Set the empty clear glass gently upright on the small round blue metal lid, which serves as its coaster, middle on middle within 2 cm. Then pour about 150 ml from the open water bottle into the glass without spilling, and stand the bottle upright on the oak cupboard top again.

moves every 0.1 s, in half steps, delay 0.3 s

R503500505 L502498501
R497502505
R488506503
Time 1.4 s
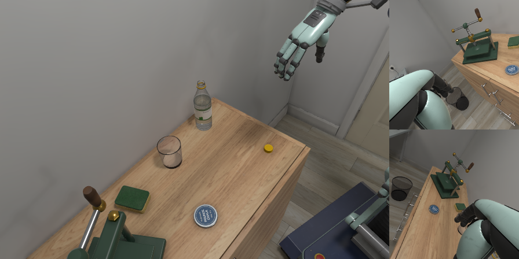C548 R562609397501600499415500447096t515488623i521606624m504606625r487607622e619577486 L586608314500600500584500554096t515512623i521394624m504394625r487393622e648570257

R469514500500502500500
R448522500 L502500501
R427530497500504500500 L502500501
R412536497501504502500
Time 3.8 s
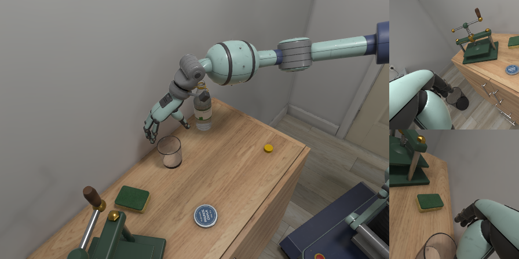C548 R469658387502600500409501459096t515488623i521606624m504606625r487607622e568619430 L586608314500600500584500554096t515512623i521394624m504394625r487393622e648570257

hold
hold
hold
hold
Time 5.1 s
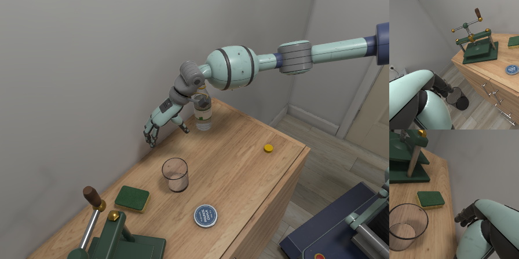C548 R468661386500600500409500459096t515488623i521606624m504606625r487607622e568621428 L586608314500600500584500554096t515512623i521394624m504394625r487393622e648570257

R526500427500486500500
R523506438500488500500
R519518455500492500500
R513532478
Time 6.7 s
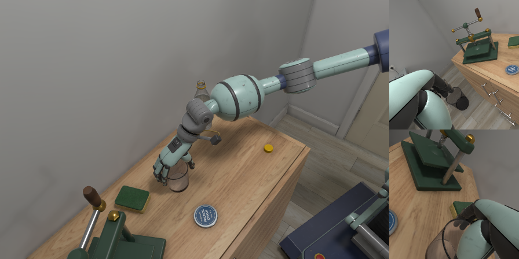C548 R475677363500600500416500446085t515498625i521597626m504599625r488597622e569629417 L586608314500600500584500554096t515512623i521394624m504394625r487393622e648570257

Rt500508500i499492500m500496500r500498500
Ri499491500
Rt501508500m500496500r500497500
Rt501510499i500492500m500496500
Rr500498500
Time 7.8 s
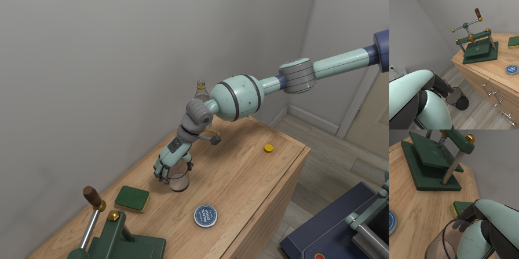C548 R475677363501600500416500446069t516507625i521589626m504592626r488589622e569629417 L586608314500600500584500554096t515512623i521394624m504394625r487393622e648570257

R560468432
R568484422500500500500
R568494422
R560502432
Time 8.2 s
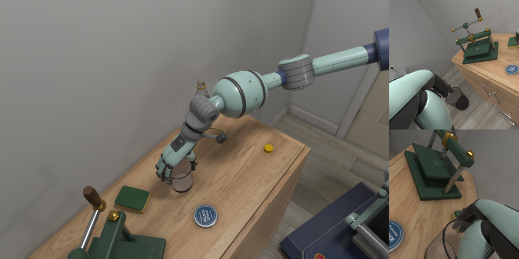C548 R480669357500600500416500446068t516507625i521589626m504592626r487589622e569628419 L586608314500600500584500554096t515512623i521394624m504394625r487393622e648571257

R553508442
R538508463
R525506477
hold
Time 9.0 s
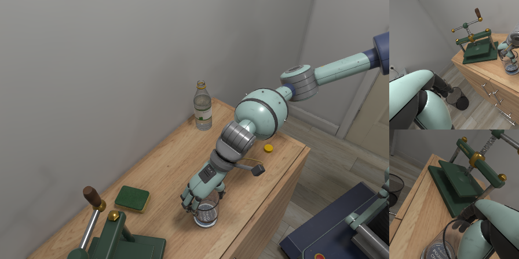C548 R498670335500600500416500446068t516507625i521588626m504592626r487589622e571634414 L586608314500600500584500554096t515512623i521394624m504394625r487393622e648571257

hold
R505496503
hold
R505496503
hold
Rt499514500i499492500
hold
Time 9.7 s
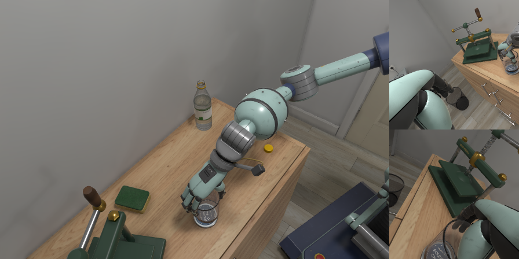C548 R498670335500600500416500446068t516507625i521588626m504592626r487589622e571634414 L586608314500600500584500554096t515512623i521394624m504394625r487393622e648571257

R505500503
R505508503
R505514503
R502514501
R502512501
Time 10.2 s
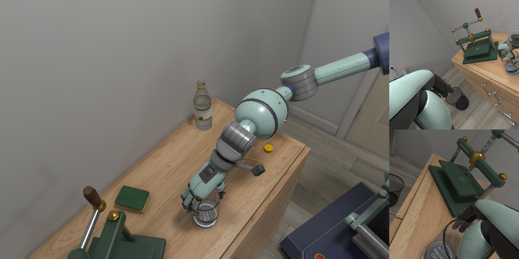C548 R498671335500600500416500446068t515507625i521589626m504592626r487589622e571634415 L586608314500600500584500554096t515512623i521394624m504394625r487393622e648571257

R504508501
R504504501
hold
hold
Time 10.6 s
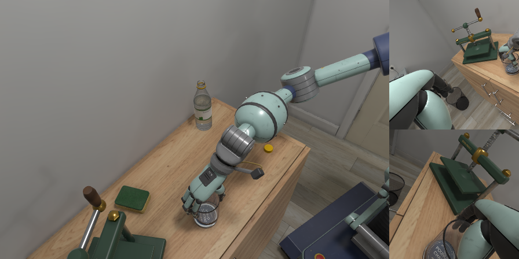C548 R498674335500600500416500446068t515507625i521589626m504592626r487589622e572636414 L586608314500600500584500554096t515512623i521394624m504394625r487393622e648571257

R505496503
hold
R503498503t500507500i500496500m500498500r500499500
Rt501500500i500499500m500499500r500499500
Rt500499500i500501500m500501500r500501500
hold
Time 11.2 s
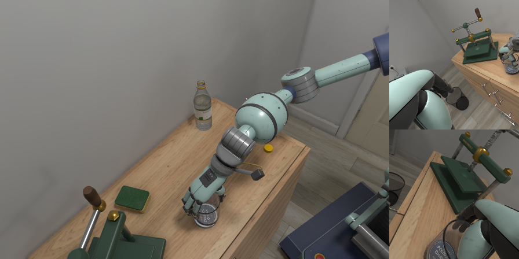C548 R498675335500600500416500446068t515507625i521589626m504592626r487589622e572636414 L586608314500600500584500554096t515512623i521394624m504394625r487393622e648571257

Rt499500500i500501500m500502500r500502500
Rt500499500i500501500r500502500
Rt500495500i500505500m500505500r500506500
Rt500489500i500509500m500508500r500510500
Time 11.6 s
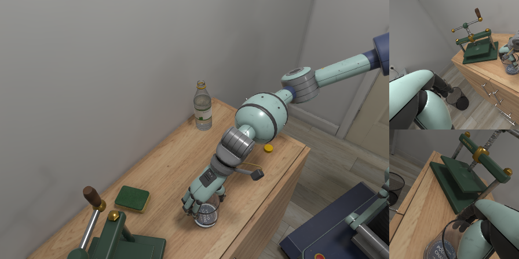C548 R498675335500600500416500446072t516505625i521590626m504593626r487590622e572636414 L586608314500600500584500554096t515512623i521394624m504394625r487393622e648571257

Rt500489499r500510500
Ri500506499
hold
hold
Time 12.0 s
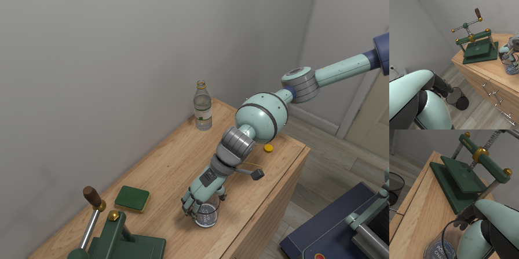C548 R498675335500600500416500446088t515496625i521598626m504600626r487599622e572636414 L586608314500600500584500554096t515512623i521394624m504394625r487393622e648571257

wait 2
R504486501t500497500i500503500m500503500r500503500
R504470501t500496499i500504499m500505500r500505500
R502444501
R503424505498502501500e483466484
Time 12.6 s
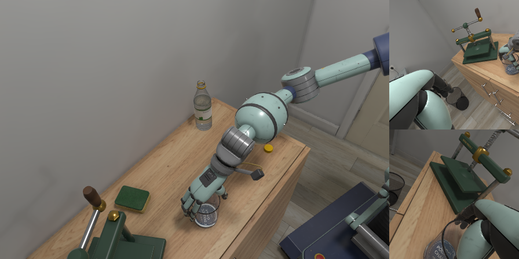C548 R498675335500600500416500446095t515492624i521602625m504602626r487602622e572636414 L586608314500600500584500554096t515512623i521394624m504394625r487393622e648571257

R507418525491514506500
R511430547484526510500
R516460566479536514500
R518484576474542517500
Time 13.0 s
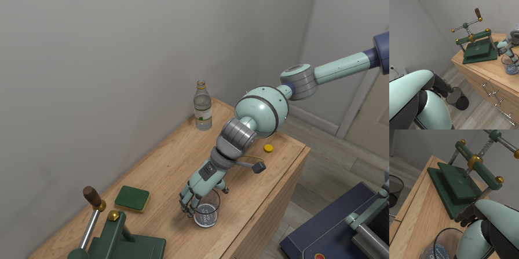C548 R498665335500600499416500446096t515488623i521606624m504607626r487607622e570632415 L586608314500600500584500554096t515512623i521394624m504394625r487393622e648571257

R521498579472544518500
R521500579472544518500
R523498577474544517500
R523500577474544517500
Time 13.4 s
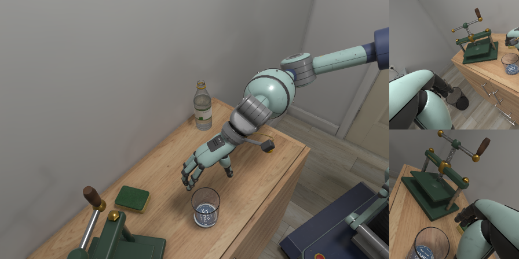C548 R500656346488598486406484469096t515488623i521606624m504607626r487607622e574634431 L586608314500600500584500554096t515512623i521394624m504394625r487393622e648571257

R523500577474544517500
R521500577471544516500e537522529
R521500577472546518500e535524524
R522500575474546517500
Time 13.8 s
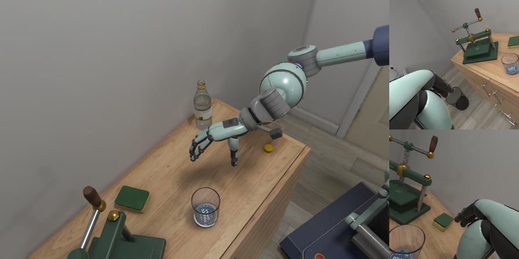C548 R504656362469591473405469505096t515488623i521606624m504607626r487607622e584639447 L586608314500600500584500554096t515512623i521394624m504394625r487393622e648571257

R522502575474544517500
R522502575472544518500
R523504577474546517500
R522504575474546517500e529542486
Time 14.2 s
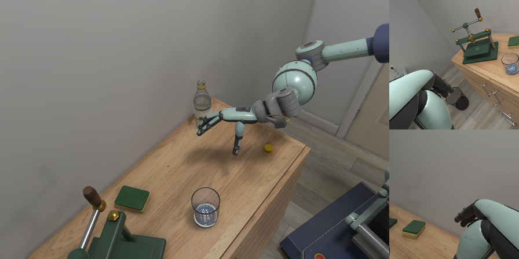C548 R507655377449580469417463541096t515488623i521606624m504607626r487607622e594642456 L586608314500600500584500554096t515512623i521394624m504394625r487393622e648571257

R522502573474546517500e526540481
R520504573472546518500e524542475
R520504573472546518500e523544471
R522504573471546516500e520544466
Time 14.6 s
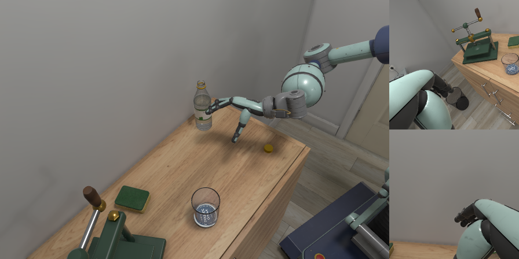C548 R511655392430566473440465572096t515488623i521606624m504607626r487607622e603648460 L586608314500600500584500554096t515512623i521394624m504394625r487393622e648571257

R521502571473546516500e515540463
R519504570474546517500e512538461
R519510570474546517500e514544453
R517522564474542517500e523558434
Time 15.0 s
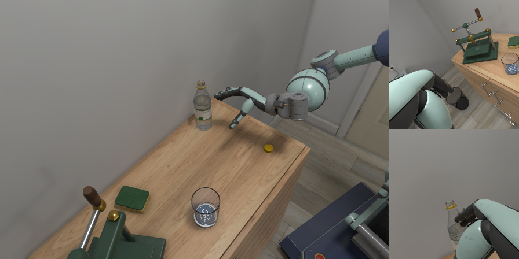C548 R514655408415552486471477593096t515488623i521606624m504607626r487607622e610655459 L586608314500600500584500554096t515512623i521394624m504394625r487393622e648571257

R508546545481532513500e531564421
R502568524489518507500e524550429
R498560509497508503500
R499538502
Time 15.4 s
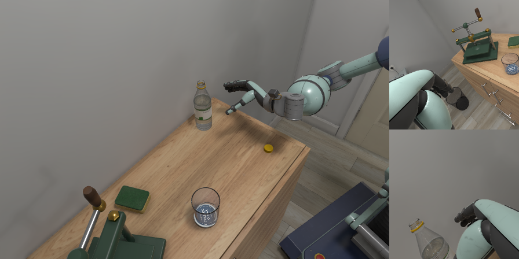C548 R517656423408540505503495600096t515488623i521606624m504607626r487607622e617664452 L586608314500600500584500554096t515512623i521394624m504394625r487393622e648571257

R500516500
hold
hold
hold
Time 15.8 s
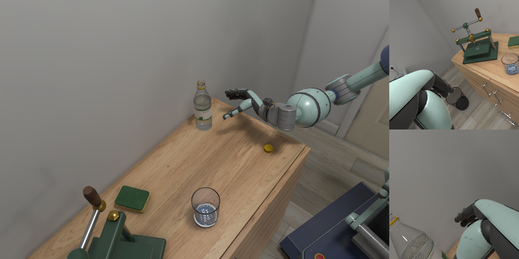C548 R516668426408537511512500599096t515488623i521606624m504607626r487607622e623671444 L586608314500600500584500554096t515512623i521394624m504394625r487393622e648571257

R492502502t500503501i500492501m500496500r500496500
R479504506t500506501i500491501m500493499r500492500
R456510508t500509501i500493501m500490500r500490500
R439514510i500495500m500495500r500496500
R436514507498500499500t499505500m500495500r500496500
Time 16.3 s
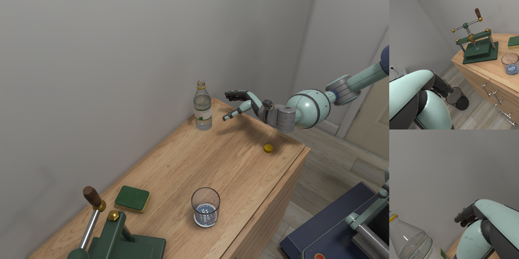C548 R515669426408537511512500599096t515489623i521603625m504606626r487606622e623671444 L586608314500600500584500554096t515512623i521394624m504394625r487393622e648571257

R444512507i500499500m500499500r500496500e444486470
R460510507t500509501i500496501m500496500
R477504506t500501500i500499500r500499500
R490502503t500505500i500497500m500498500r500499500
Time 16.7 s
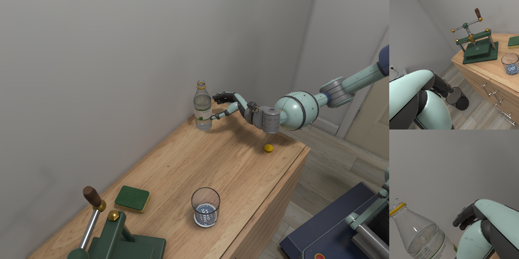C548 R503671427408537511512500599082t515498624i521594625m504597625r487598622e615670440 L586608314500600500584500554096t515512623i521394624m504394625r487393622e648571257

Rt500497499i500501499
hold
Rt500501500i500499500m500498500r500499500
Rt500506500i500495500m500495500r500495500
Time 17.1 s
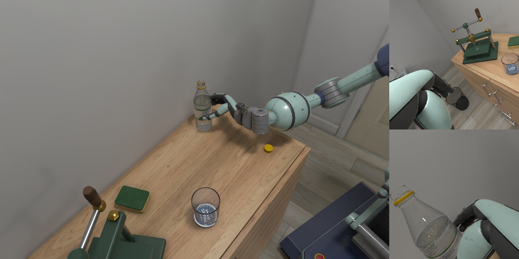C548 R497673428408537511512500599075t515503625i521592626m504593625r487594622e611668438 L586608314500600500584500554096t515512623i521394624m504394625r487393622e648571257

Ri500494500
Rt500505500i500494500m500495500r500495500
Rt500505500i500494500m500495500r500495500
Rt500505500i500494500m500495500r500495500
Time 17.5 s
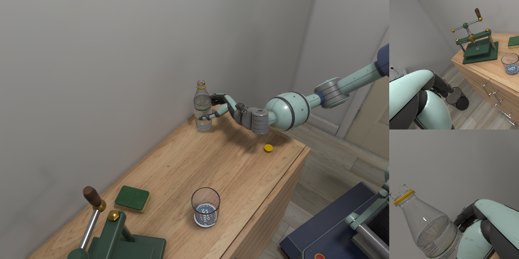C548 R497673427408537511512500599069t515505624i521589625m504590625r487591622e611668438 L586608314500600500584500554096t515512623i521394624m504394625r487393622e648571257

Rt500499500i500495500m500495500r500495500
Ri500499500m500495500r500495500
Rt500499500m500495500r500495500
Rm500495500r500495500
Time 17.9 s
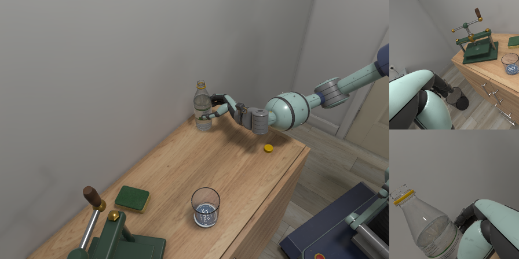C548 R497673427408537511512500599060t515509624i521583625m504584625r487585622e611668438 L586608314500600500584500554096t515512623i521394624m504394625r487393622e648571257

Rt500504500i500498500m500499500r500496500
Rt500512500i500494500m500498499
Rt501520499i500490500m500496499
Rt501521498i500489499m500494499
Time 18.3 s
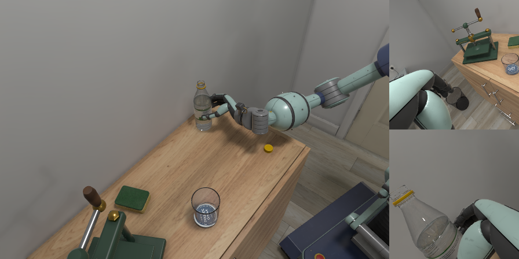C548 R497673428408537511512500599059t515507624i521583625m504580626r487578622e611668438 L586608314500600500584500554096t515512623i521394624m504394625r487393622e648571257

Rt501521497i499487498m500492498r500499500
Ri499486498r500497500
hold
Ri500488499
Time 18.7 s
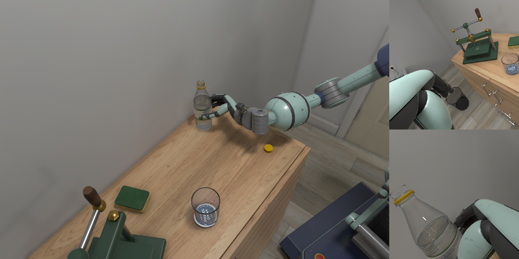C548 R497673427408537511512500599054t515511625i521581625m504580625r487577622e611668438 L586608314500600500584500554096t515512623i521394624m504394625r487393622e648571257

Rt501520497m501493499r500497499
hold
R503490503
R502480501
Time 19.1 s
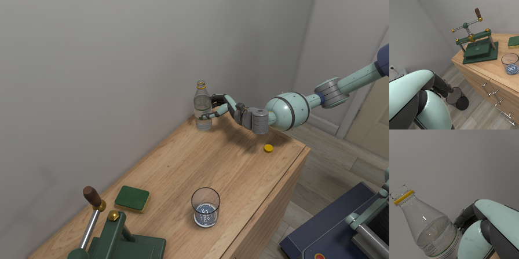C548 R497673427408537511512500599053t515511624i521580625m504578625r487575622e611668438 L586608314500600500584500554096t515512623i521394624m504394625r487393622e648571257

R502464499502498501500
R502452493506496498500
R504454482513492494500
R504468470523486492500e472486497
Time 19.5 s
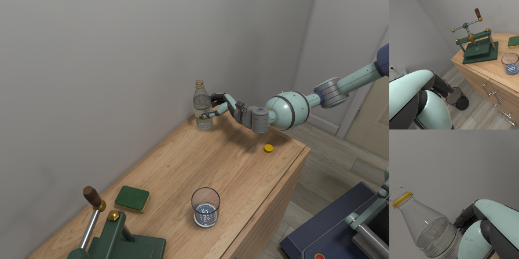C548 R497671427408538511512500599052t514511624i521579625m504578625r487575621e611668438 L586608314500600500584500554096t515512623i521394624m504394625r487393622e648571257

R506482453528482490500t503520498e474488495
R505488441529480492500e475492484
R503490429529480492500e474494472
R503492420531480494500e472496466
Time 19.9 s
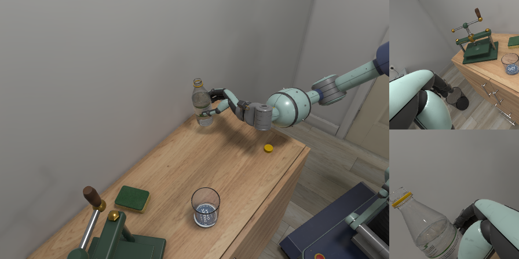C548 R497664423409541509504487599052t514511624i521579625m504578625r487575621e608666440 L586608314500600500584500554096t515512623i521394624m504394625r487393622e648571257

R504494414531480494500e470498458
R503496412532480496500e471500454
R504496414531480498500t503521497m500494499r500499500e470498452
R502498417532482497500e470498452
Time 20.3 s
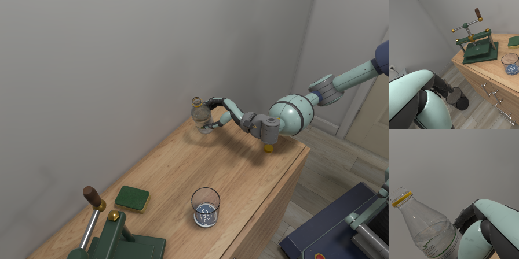C548 R497663407411544506489466593052t514511624i521579625m504578625r487574621e605665438 L586608314500600500584500554096t515512623i521394624m504394625r487393622e648570257

R502498423532484497500e472496452
R502502429533484499500e475496453
R500506440535486499500
R501510450535490501500
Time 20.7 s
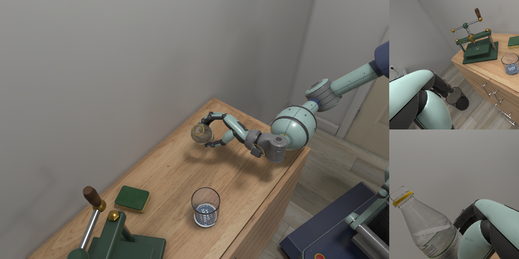C548 R497663388411545505477445580052t515511624i521579625m504578625r487574621e601665432 L586608314500600500584500554096t515512623i521394624m504394625r487393622e648571257

R502510462535494501500
R503512472535496501500
R504508482535498501500m500495499r500498500
R503506489534498501500
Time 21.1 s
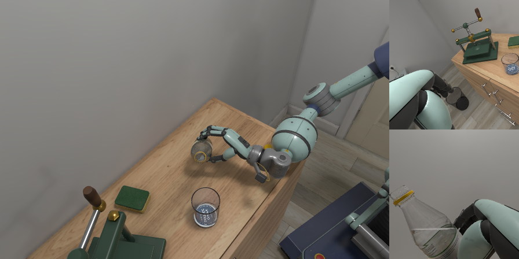C548 R496665376410543509471427562053t516511624i521579625m504577625r487574621e598664426 L586608314500600500584500554096t515512623i521394624m504394625r487393622e648570257

R503502495527498501500
R504502499521500503500
R504498501515500502500
R504498501510500499500
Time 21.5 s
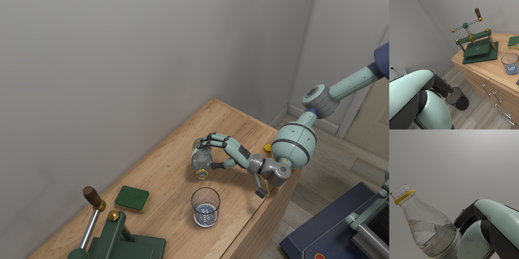C548 R496668372410540519471414541053t516510624i521579625m504577625r487573621e597663424 L586608314500600500584500554096t515512623i521394624m504394625r487393622e648570257

Rt500522497
Rt500524496i500487498m500493498r501497500
hold
R502496501501500502500
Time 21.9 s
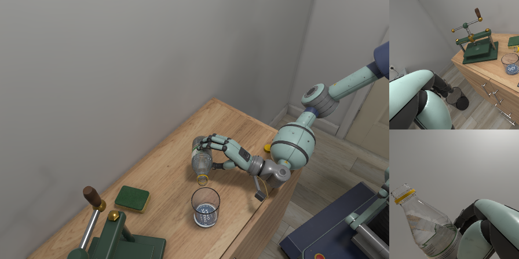C548 R496668372410537523471410532053t516510624i521579625m504577625r487573621e596663424 L586608314500600500584500554096t515512623i521394624m504394625r487393622e648570257

hold
R504494501
hold
hold
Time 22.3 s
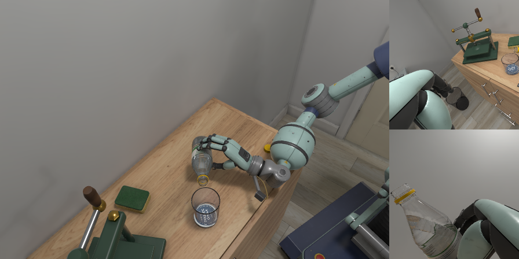C548 R496668372410537523471410532052t516510624i521578625m503576625r488572622e596663424 L586608314500600500584500554096t515512623i521394624m504394625r487393622e648570257

hold
hold
hold
hold
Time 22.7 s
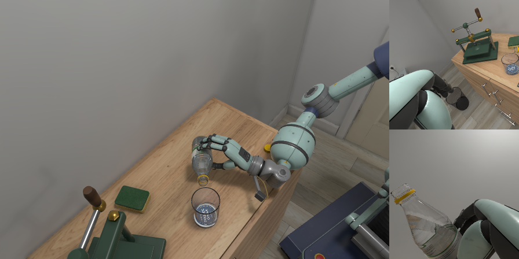C548 R496668372410537523471410532052t516510624i521578625m503576625r488572622e596663424 L586608314500600500584500554096t515512623i521394624m504394625r487393622e648570257

hold
hold
hold
hold
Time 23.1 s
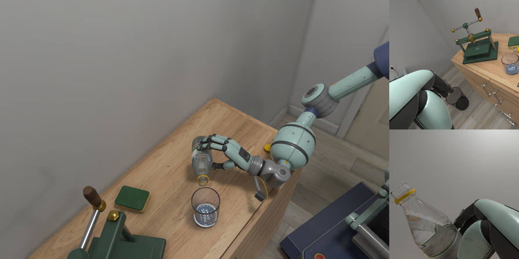C548 R496668372410537523471410532052t516510624i521578625m503576625r488572622e596663424 L586608314500600500584500554096t515512623i521394624m504394625r487393622e648570257

hold
hold
hold
hold
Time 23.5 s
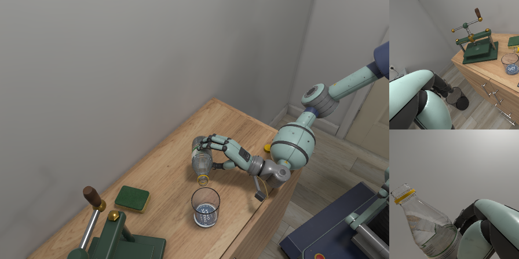C548 R496668372410537523471410532052t516510624i521578625m503576625r488572622e596663424 L586608314500600500584500554096t515512623i521394624m504394625r487393622e648570257

hold
hold
hold
hold
